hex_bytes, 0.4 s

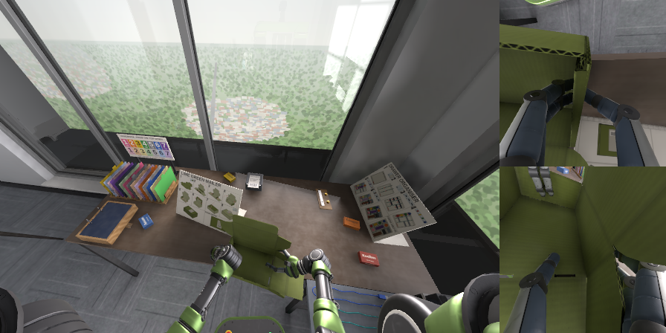R 119 937 312, -76 39 52, 36 -41 84, 61, tips 0 -45 154, 12 40 145, -12 24 147. L -129 936 312, 8 96 25, -96 1 27, 4, tips 0 5 140, 12 -15 147, -12 -17 145. Base. Camera 974, 0 68 73, 100 0 0

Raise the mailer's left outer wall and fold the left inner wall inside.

7FE8007FB800800800801800800800800800800800800800808829809800800800FFF8008008008008077EE8008107F4800800800
